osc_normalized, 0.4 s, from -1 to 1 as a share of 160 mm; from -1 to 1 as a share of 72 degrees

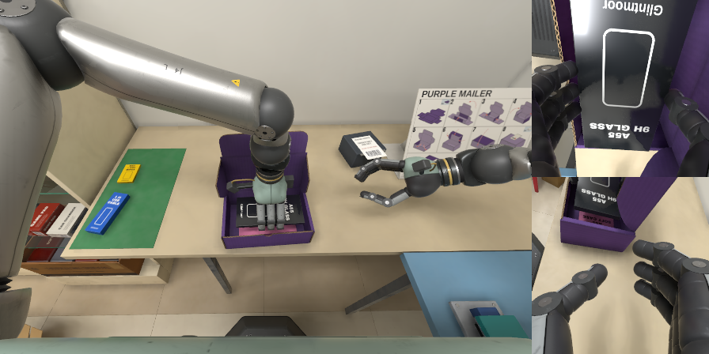R 456 -253 170, 19 83 -53, 90 7 43, 26, tips 0 -22 145, 23 21 147, 0 21 147, -23 21 147. L 430 -11 100, 1 0 -100, 100 6 1, 84, tips 0 54 145, 23 -48 146, 0 -48 147, -23 -48 147. Base. Head 0 50. Camera 131 -3 593, 64 0 -77, 0 -100 0

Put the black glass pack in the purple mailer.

[0.000, 0.000, 0.000, 0.000, 0.000, 0.000, 0.59, 0.000, 0.000, 0.000, 0.000, 0.000, 0.000, 0.000, 0.000, 0.000, 0.000, 0.000, 0.000, 0.072, 0.007, -0.085, 0.000, 0.000, 0.000, -0.10, 0.000, 0.000, 0.000, 0.000, 0.000, 0.000, 0.000, 0.000, 0.000, 0.000, 0.000, 0.000, 0.000, 0.000, 0.000, 0.000, 0.000]
